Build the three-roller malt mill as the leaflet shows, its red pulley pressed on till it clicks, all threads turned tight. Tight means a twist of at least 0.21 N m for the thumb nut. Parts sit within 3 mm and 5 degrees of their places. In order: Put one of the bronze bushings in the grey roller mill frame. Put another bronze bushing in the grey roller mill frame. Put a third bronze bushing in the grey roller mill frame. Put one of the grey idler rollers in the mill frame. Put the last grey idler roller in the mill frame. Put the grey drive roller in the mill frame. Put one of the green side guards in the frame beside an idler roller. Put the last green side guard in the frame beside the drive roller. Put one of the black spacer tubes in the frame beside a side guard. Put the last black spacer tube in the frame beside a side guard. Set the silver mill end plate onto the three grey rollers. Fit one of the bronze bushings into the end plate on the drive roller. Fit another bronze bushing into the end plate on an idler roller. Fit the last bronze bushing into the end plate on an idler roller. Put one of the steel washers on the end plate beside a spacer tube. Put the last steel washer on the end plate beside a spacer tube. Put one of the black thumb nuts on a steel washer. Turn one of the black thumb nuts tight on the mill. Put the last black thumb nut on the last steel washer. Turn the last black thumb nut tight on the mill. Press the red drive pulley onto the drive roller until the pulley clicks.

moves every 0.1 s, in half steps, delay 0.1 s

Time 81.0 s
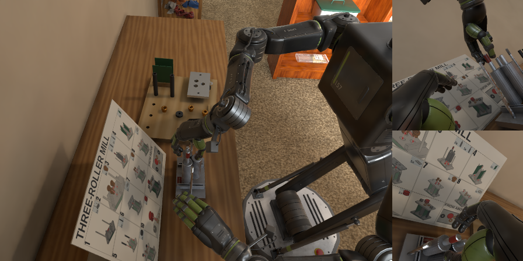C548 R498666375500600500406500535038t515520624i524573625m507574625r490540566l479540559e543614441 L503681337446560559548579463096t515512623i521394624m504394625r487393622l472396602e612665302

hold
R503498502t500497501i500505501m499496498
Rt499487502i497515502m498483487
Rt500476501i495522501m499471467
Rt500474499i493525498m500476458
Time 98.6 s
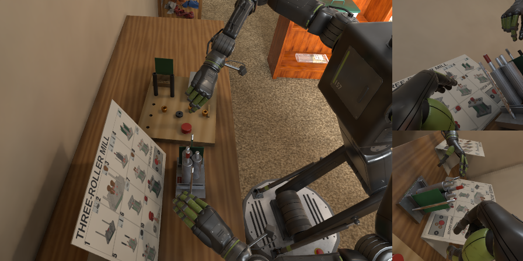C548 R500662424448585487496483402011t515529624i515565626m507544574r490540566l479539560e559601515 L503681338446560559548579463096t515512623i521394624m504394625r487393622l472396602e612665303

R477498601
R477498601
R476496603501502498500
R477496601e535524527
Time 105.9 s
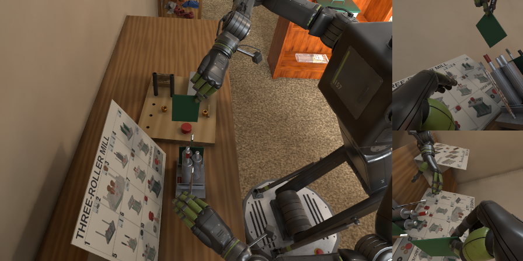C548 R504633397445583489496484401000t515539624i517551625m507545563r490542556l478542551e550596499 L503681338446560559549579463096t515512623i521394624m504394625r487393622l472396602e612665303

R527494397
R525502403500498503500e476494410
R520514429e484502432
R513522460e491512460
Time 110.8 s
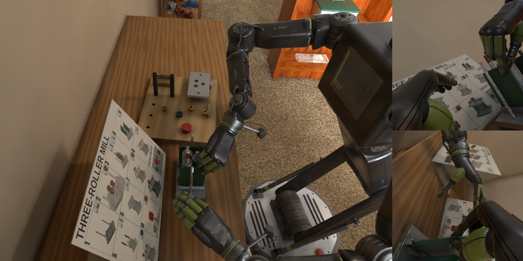C548 R510677368444582488492480402000t515540623i517551625m507545563r490543556l478542551e542626473 L503681337446560559548579463096t515512623i521394624m504394625r487393622l472396602e612665302

R498504503
R498504503
R499502502t504517493i503482492
Rt502506498i501494498
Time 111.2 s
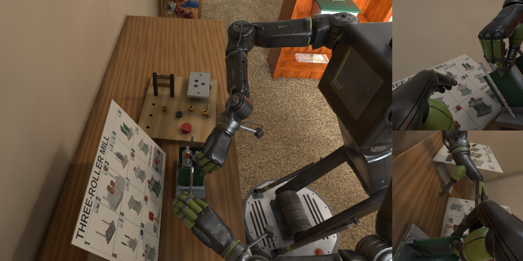C548 R509678369446583488492481402000t515540623i517551625m507545563r490543556l478542551e541625472 L503681337446560559548579463096t515512623i521394624m504394625r487393622l472396602e612665302

Rt500499500i500501500
Rt500497500i500503500
R500500503t500496500i500505500
Rt500494500i499508499m500498503r500498503l500498504
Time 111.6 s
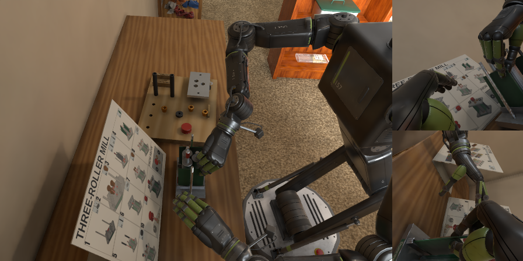C548 R509678368446583488492481402000t515538624i517553625m507545563r490543556l478542551e542625472 L503681337446560559548579463096t515512623i521394624m504394625r487393622l472396602e612665302

Rt500496501i499507500m500497505l500499503
Rt500498501m500499507r500498507l501498506
Ri499501501m500500504r500500504
Rm500500503r500500503l500500503
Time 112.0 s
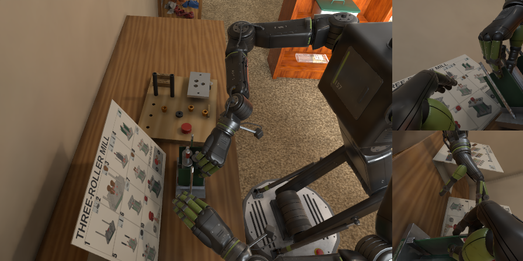C548 R509678368446583488492481402004t515532624i516561625m507542568r490541560l478540554e542625472 L503681337446560559548579463096t515512623i521394624m504394625r487393622l472396602e612665302

Rm500500502r500500502l500500502
Rm500500502r500500502l500500502
Rm500500502r500500502l501499502
R502494504m500500502r500500502
R502480504
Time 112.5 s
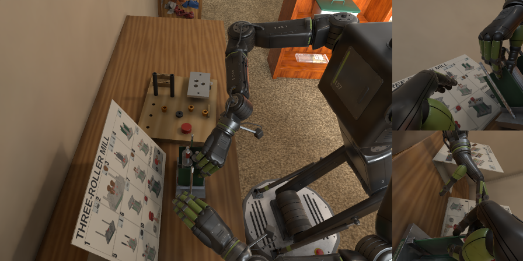C548 R509678368446583488492481402004t515533624i515561626m507542572r490541564l478539559e542625472 L503681337446560559548579463096t515512623i521394624m504394625r487393622l472396602e612665302

R502462501m499501502r500499501
R502444501
R503434502
R503442502
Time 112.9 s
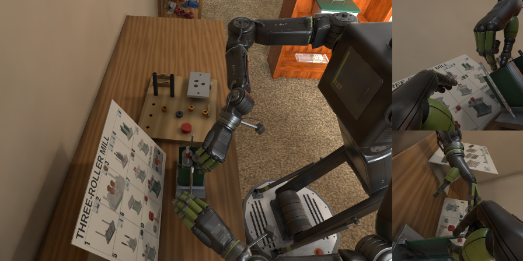C548 R509671369446583488492481402004t515533624i515561626m506543574r490540566l479539559e541621473 L503681337446560559548579463096t515512623i521394624m504394625r487393622l472396602e612665302

R503458502
R502478501
R502492501
hold
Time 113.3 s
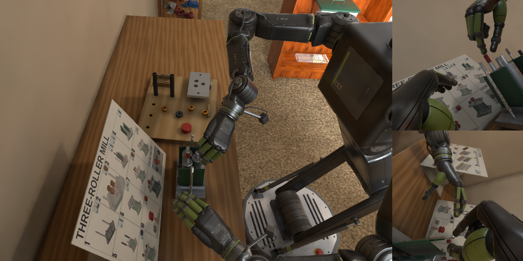C548 R509662369446583488492481402004t515533624i516561626m506543574r490540566l479539559e540614473 L503681337446560559548579463096t515512623i521394624m504394625r487393622l472396602e612665302

hold
Rt500499500i500503500
Rt500490502i500514502m500501510
Rt500474502i503528502m499509531
Rt500464500i506534500m498537547
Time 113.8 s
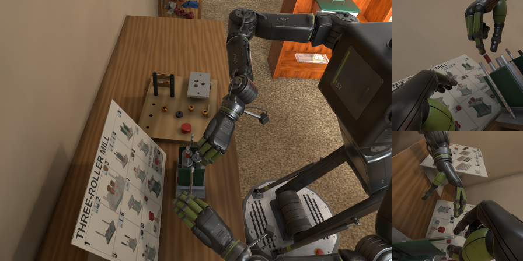C548 R509662368446583488492481402014t515527626i516569627m506543581r490540566l479539559e540614473 L503681337446560559548579463096t515512623i521394624m504394625r487393622l472396602e612665302

Rt500465497i504530497m500559539
Ri506519496m501546519
Rm502527502
Rm501511499
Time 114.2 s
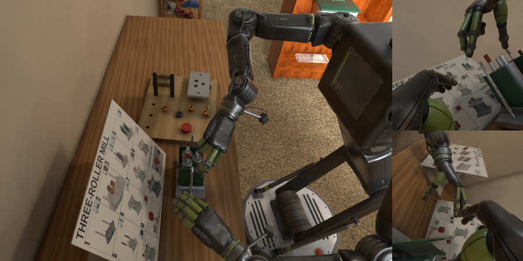C548 R509662368446583488492481402096t515489624i522603625m505597626r490540566l479539559e540614473 L503681337446560559548579463096t515512623i521394624m504394625r487393622l472396602e612665302

Ri501503499
hold
hold
Rm500501500
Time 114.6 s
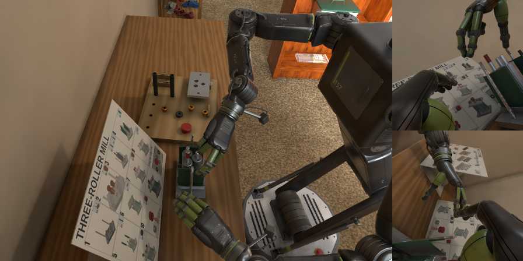C548 R509662368446583488492481402096t515488623i524604625m506606625r490540566l479539559e540614473 L503681337446560559548579463096t515512623i521394624m504394625r487393622l472396602e612665302

hold
Rt500502501i500499500m500499500
R501484508498502499500t500517502i500488501m500488500
R498466519497506498500i500489500e500472510
R491460541496516495500m500489500e504474528
R484470569495526491500t500508499i500493499m500488500e509490547
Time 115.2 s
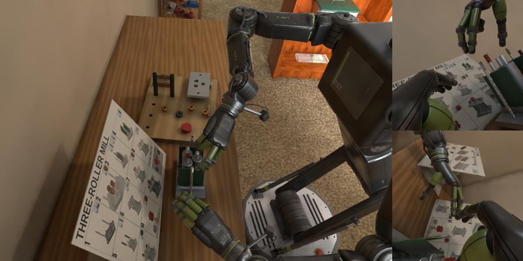C548 R509659370447584488489480403079t515501625i524593626m506597625r490540566l479539559e541612475 L503681337446560559548579463096t515512623i521394624m504394625r487393622l472396602e612665302

R479482585491532488500t500510500i500489500m500488500
R479492590493534487500t500512500i500488500m500488500
R480498588493534487500t500511500i500488500m500488500
R479500585494534488500t500509500i500488500m500488500
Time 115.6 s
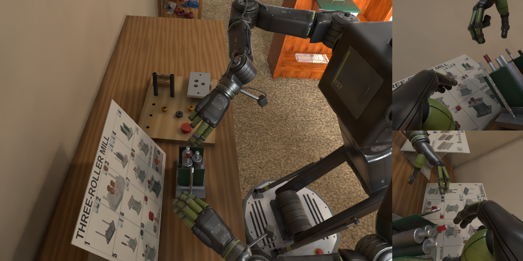C548 R504655387452588496466477409055t515513625i524582626m506583626r490540566l479539559e543611487 L503681338446560559548579463096t515512623i521394624m504394625r487393622l472396602e612664303

R478500587494534488500t500507500i500495500m500495500e520500549
R480502588493532487500t500503500i500495500m500495500e523498548
R480500588491532488500t500500499i500498500m500498500e526498551
R477500588493534489500t501506498i500494499m500494498r500500499l500500499
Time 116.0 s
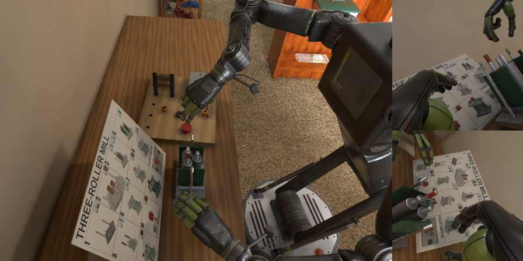C548 R500656406461592502442477422036t515522625i524572626m506573626r490540566l479539559e548612500 L503681337446560559549579463096t515512623i521394624m504394625r487393622l472396602e612665302

R478502587494534488500t500501500i500499500m500499500r499500500l500501500
R478502587493534487500r500500501l500500501
R478500587493534487500r500500501l500500501
R480502588493534487500i500501500
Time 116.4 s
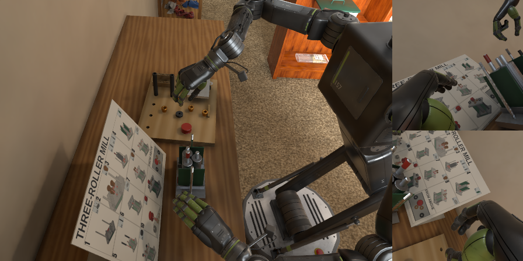C548 R494656425471595506422479441031t515524624i524569625m506570625r490540566l479539559e554613510 L503681338446560559548579463096t515512623i521394624m504394625r487393622l472396602e612665302

R479502590491534488500e527492534
R479502590494534488500
R478500587494534488500
R478502587493532487500
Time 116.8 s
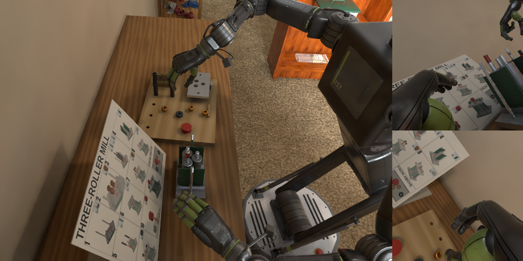C548 R489657445482598506408485465032t515523625i524570625m506570626r490540566l479539560e560612517 L503681338446560559548579463096t515512623i521394624m504394625r487393622l472396602e612665302

R480504588491532488500
R480506588493534489500
R478512587494534488500
R478522587494534488500
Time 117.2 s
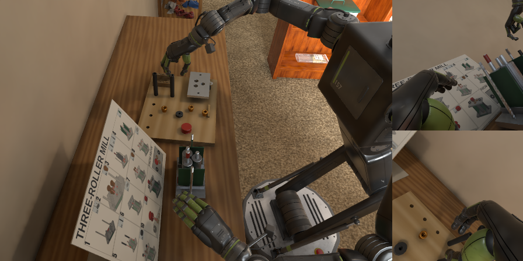C548 R485659464493600504401493490032t515523625i524570625m506570626r490540566l479539560e565612522 L503681338446560559548579463096t515512623i521394624m504394625r487393622l472396602e612665302

R484530566495526491500e505504504
R493538535496514495500e502504501
R499530512
R503512502
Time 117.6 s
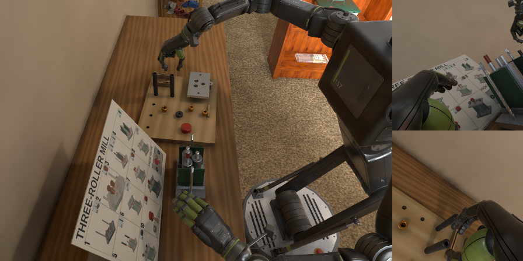C548 R481666478501600500400501509032t515523625i524570625m506570626r490540566l479539560e566613523 L502681338446560559548579463096t515512623i521394624m504394625r487393622l472396602e612664303

R503498500
hold
hold
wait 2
R502496497
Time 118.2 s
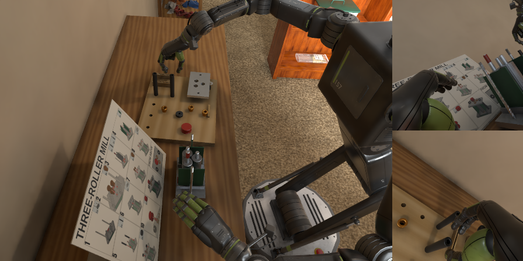C548 R481668479501600500400501509032t515523625i524570625m506570626r490540566l479539560e567614523 L503681338446560559548579463096t515512623i521394624m504394625r487393622l472396602e612664302

hold
R501496498
hold
hold
R503514500
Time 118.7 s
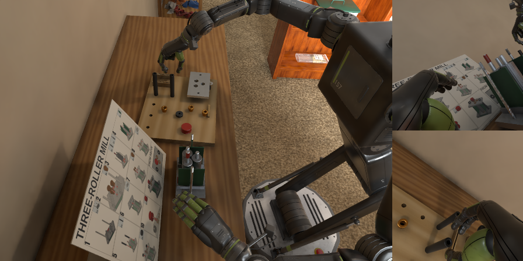C548 R481667478501600500400500509032t515523625i524570625m506570626r490540566l479539560e566614523 L503681338446560559548579463096t515512623i521394624m504394625r487393622l472396602e612664302

R503530500t500507500i500494500m500494500
R503532502t500513500i500488500m500488500
R502524501t500505499i500497500m500498499
R503512500t501516496i499493498m500493497r500500498l500500498
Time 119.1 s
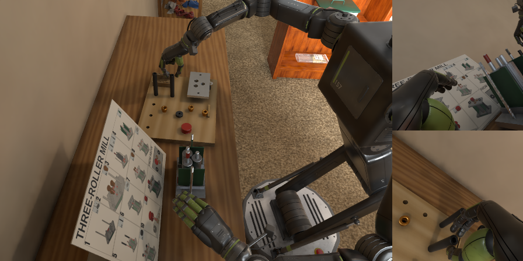C548 R481673478501600500400501509016t515531625i524562626m506562626r490540566l479539560e566616523 L503681338446560559548579463096t515512623i521394624m504394625r487393622l472396602e612664302

Rt500503499i500497499m500497499r500500499l501500500
Rt502516495i499490497m500490497r500501498l501500498
Rt503527488i498484495m499485494r500500497l501500497
Rt504534483i497483493m499483492
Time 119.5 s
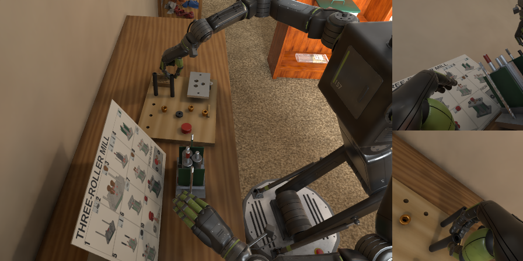C548 R481674478501600500400500509009t515535623i524559625m506560625r490540565l479539558e566616523 L503681338446560559548579463096t515512623i521394624m504394625r487393622l472396602e612664302

Rt504532484r500500497
Rm500483491r500500497l500500498
Rt504529485m501483492l500501498
Rt503528486i497486494m501484492r500500497l500501498
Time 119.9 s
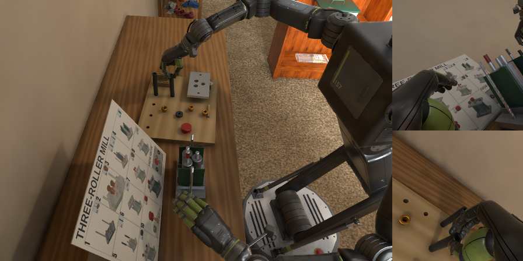C548 R481674478500600500400500509006t515538623i524558624m504560624r490540561l479539555e566616523 L503681338446560559548579463096t515512623i521394624m504394625r487393622l472396602e612664302

Rt503526488i497486495m501485493r500501497l500501498
R503492500t502523490i497488496m499486493l500501498
R503472500t502521491i497490496m499487494r500501498l500501498
R502448497t502519492i497490496m499488494
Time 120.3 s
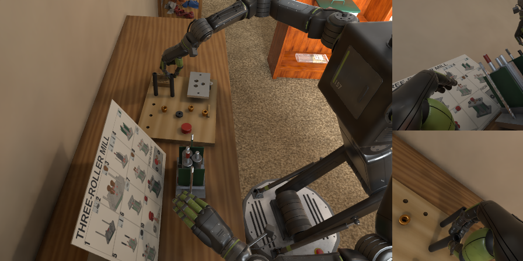C548 R481673479500600501400500509007t515537623i525558625m506561625r490541558l479541552e566616523 L503681338446560559548579463096t515512623i521394624m504394625r487393622l472396602e612664302

R507430478t502517493i497491497m500488495r499501499l500501499
R514422455t502517494
R518430431500502500500t502518493r500501499e471474475
R523444412t502520492i498490496m500488494r500502499e466476466
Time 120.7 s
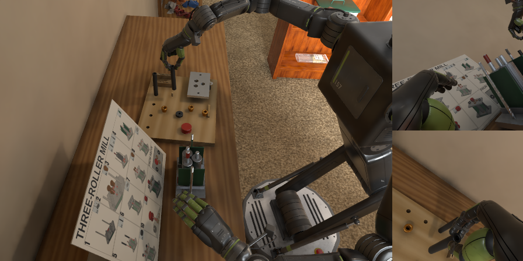C548 R483659472500600500400500510008t515536623i523558625m506560625r490542557l478542551e565612522 L503681338446560559548579463096t515512623i521394624m504394625r487393622l472396602e612664302

R525454403502502501500e457480454
R526460401t502519493i498491497m500489495e455482447
R526458398t502520492e456478443
R526460398500502500500e455480434
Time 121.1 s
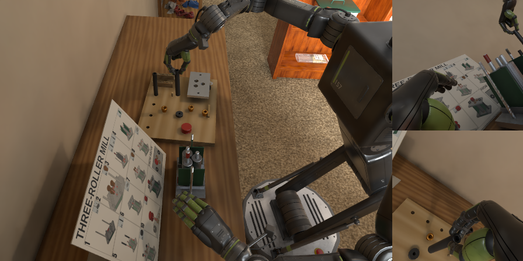C548 R488649450499600501401499511008t515536623i523558625m506560625r490543556l478542551e557608513 L503681338446560559548579463096t515512623i521394624m504394625r487393622l472396602e612664302

R526462401e459478433
R526460401e461478427
R527462400500502500500e464476422
R527462400e468476414
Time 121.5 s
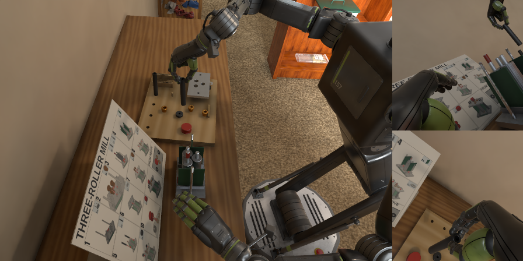C548 R493641428499600501401499512008t515536623i523559625m506560625r490543556l478542551e548603498 L503681337446560559548579463096t515512623i521394624m504394625r487393622l472396602e612664302

R526464401500502503500t502519493e475474415
R526466401
R527474400
R525486406
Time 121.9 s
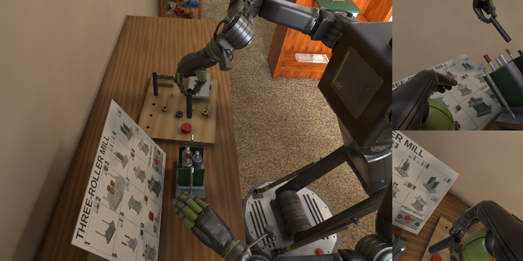C548 R499633406498600502401498514008t515536623i523558625m506560625r490543556l478542551e542597479 L503681337446560559548579463096t515512623i521394624m504394625r487393622l472396602e612665302

R518510438
R509528472499502502500
R504522495t502518493i499492497
R503506502
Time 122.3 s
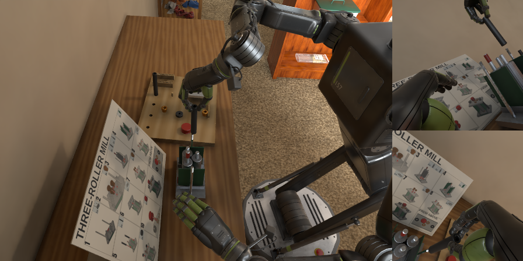C548 R502637393498600502401498515008t515536624i523558625m506560625r490543556l478542551e541597465 L503681337446560559549579463096t515512623i521394624m504394625r487393622l472396602e612664302

hold
hold
hold
hold
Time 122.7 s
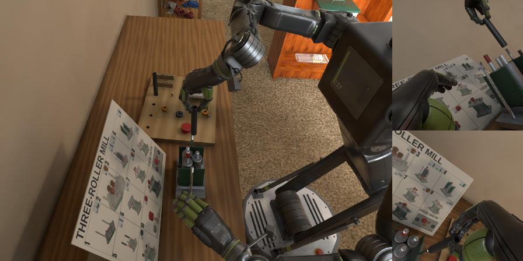C548 R502637393497600501401497515008t515536623i524558625m507560625r490543556l478542551e541598465 L503681337446560559548579463096t515512623i521394624m504394625r487393622l472396602e612664302

R501498506
R501498508
hold
hold
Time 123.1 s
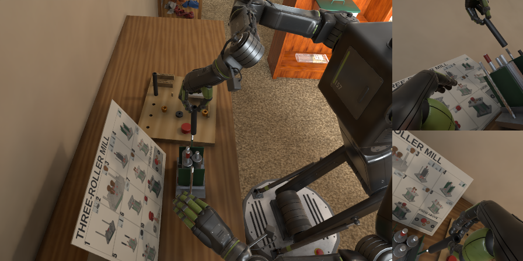C548 R502637394498600501401497515008t515536623i524558625m507560625r490543556l478542551e541598466 L503681337446560559548579463096t515512623i521394624m504394625r487393622l472396602e612665302

hold
R499502502
R496506505
R498508506
R500506503e500500497
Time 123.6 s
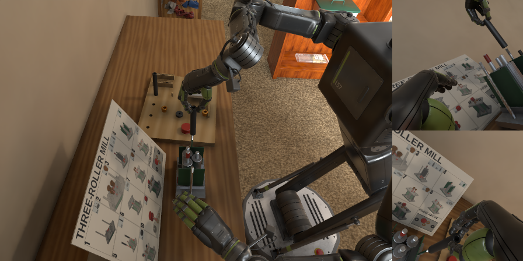C548 R501638394498600501401497515008t515536623i524558625m507560625r490543556l478542551e541599466 L503681337446560559548579463096t515512623i521394624m504394625r487393622l472396602e612665302

R502508501e500500497
R503508502e500500497
R503506502e500502500
Re500502497
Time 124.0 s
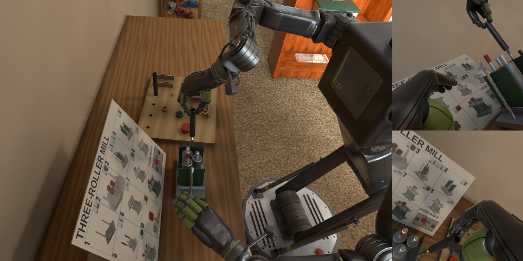C548 R501640394498600501401497515008t515536623i524558625m507560625r490543556l478542551e541599466 L503681337446560559548579463096t515512623i521394624m504394625r487393622l472396602e612664302

hold
Rt503518493m499488494
R502502504
R503516502
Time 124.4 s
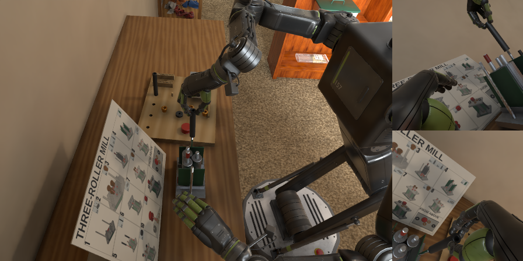C548 R501641394498600501401497515008t516536623i524558625m506560625r490543556l478542551e541599466 L503681337446560559548579463096t515512623i521394624m504394625r487393622l472396602e612665302

R506534502
R506548502
R503558502
R503562502t501519493i498492497
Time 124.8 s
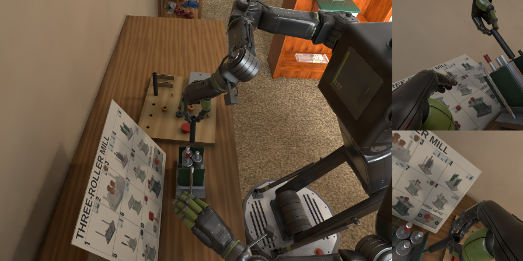C548 R502649394498600501401497515008t516536623i524558625m506560625r490543556l478542551e540603467 L503681337446560559548579463096t515512623i521394624m504394625r487393622l472396602e612665302

R503562502
R503562502e498530499
R502562504e500526497
R503556502
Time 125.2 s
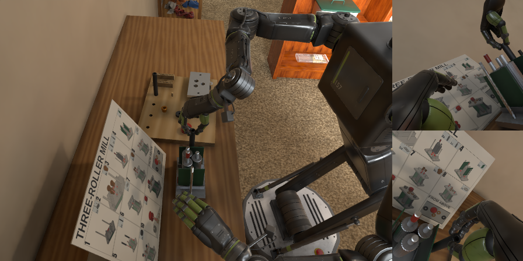C548 R502664394498600501401497515008t516536624i524558625m506560625r490543556l478542551e540610467 L503681337446560559548579463096t515512623i521394624m504394625r487393622l472396602e612664302

R503548502
R502534501
R502524501t501514495i498494498m500491496
R502510504t500505499i499498500m500497499
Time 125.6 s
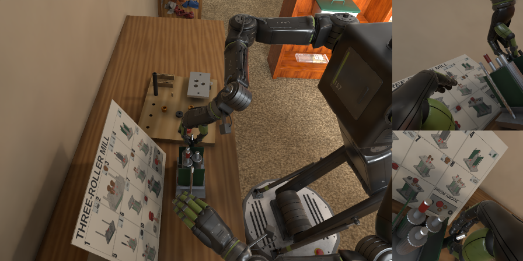C548 R502674394498600501401497515008t516536624i524558625m506560625r490543556l478542551e540616466 L503681337446560559548579463096t515512623i521394624m504394625r487393622l472396602e612665302

Rt500499500i500501500m500501500
Rt500497500i500503500m500503500
Rt500495500i500505500m500505500
R502498501t500493500i500508500m500507500r500498503l501498502
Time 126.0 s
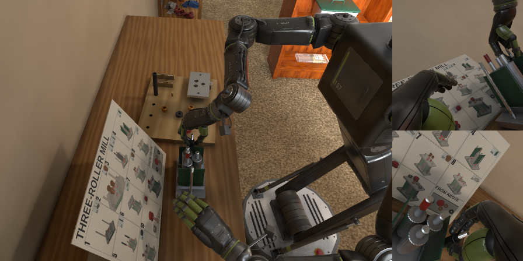C548 R502675394498600501401497515013t516533624i524561625m506562625r490543556l478542551e540617466 L503681337446560559548579463096t515512623i521394624m504394625r487393622l472396602e612665302

Rm500505500r500499503l500499503
Rt499497500i500503500m500502500r500498506l501498506
Rt499499500r500499504
Rl500500503
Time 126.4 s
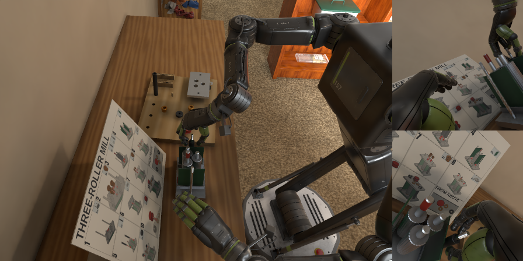C548 R502675394498600501401497515025t515527624i524567625m506568625r490541561l479540556e540617466 L503681337446560559548579463096t515512623i521394624m504394625r487393622l472396602e612665302

Rr500500502l500500502
Rr500500502l500500502
Rr500500502
R502494504r500500502
R502474504
R502452504t500497500i500503500m500503500
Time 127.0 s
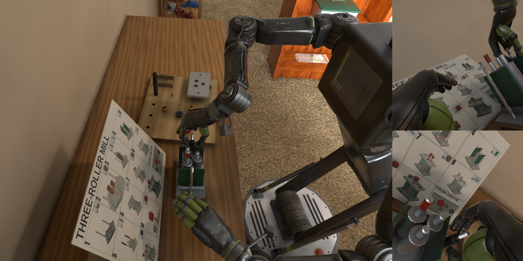C548 R502674394498600501401498515025t515527624i524567626m506567625r490541564l478539559e540617466 L503681337446560559548579463096t515512623i521394624m504394625r487393622l472396602e612665302

R498434509r500499501
R493424522500498500500e501458516
R480442552500492500500e505464549
R467466581500488500500
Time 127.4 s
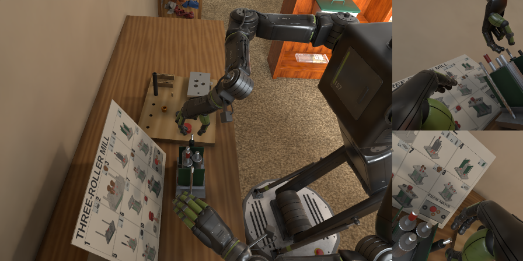C548 R501662396497600501401497514031t515524624i524570626m506570625r490540566l478539559e540610469 L503681337446560559548579463096t515512623i521394624m504394625r487393622l472396602e612665302

R462486597500486497500
R461492599500484497500
R460498598500484500500
R461500596500486500500e529502573
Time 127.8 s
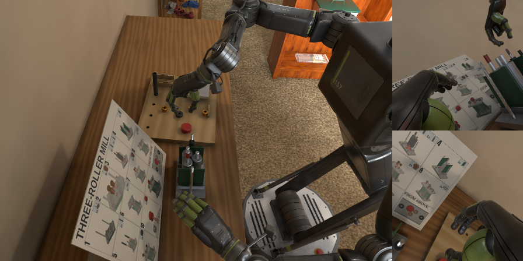C548 R493657416499600501400499503031t515524624i524570626m506570625r490540566l478539559e543608488 L503681338446560559548579463096t515512623i521394624m504394625r487393622l472396602e612664303

R461500596500486500500e531500567
R460498598500486500500e532502560
R460502598498486499500e529506550
R461500596498486499500e530506546
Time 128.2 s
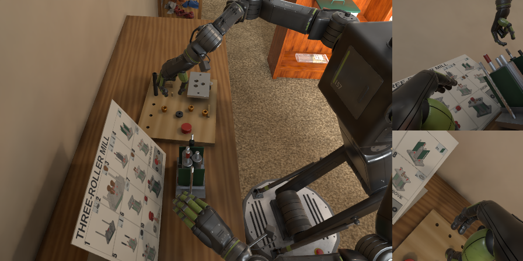C548 R483658436499600501400499492031t515524624i524570626m506570625r490540566l479539559e550609503 L503681337446560559548579463096t515512623i521394624m504394625r487393622l472396602e612665302

R461500596500486500500e526508538
R461502596500486500500e521508529
R462504595500486500500e516508522
R462508595500486500500e509506515
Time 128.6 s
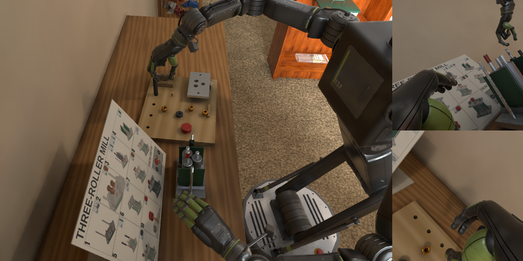C548 R474658457500600500402500481031t515524624i524570626m506570625r490540566l479539559e556610512 L503681338446560559548579463096t515512623i521394624m504394625r487393622l472396602e612664303

R462516592500486500500
R466524583502488501500
R480534552502492501500
R493536522
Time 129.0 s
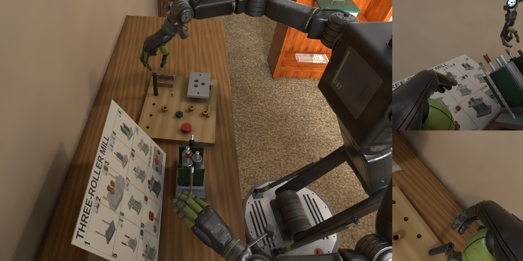C548 R465662477501600500404501472031t515524624i524570626m506570625r490540566l479539559e558613514 L503681338446560559549579463096t515512623i521394624m504394625r487393622l472396602e612665302

R501522506500498500500
hold
hold
hold
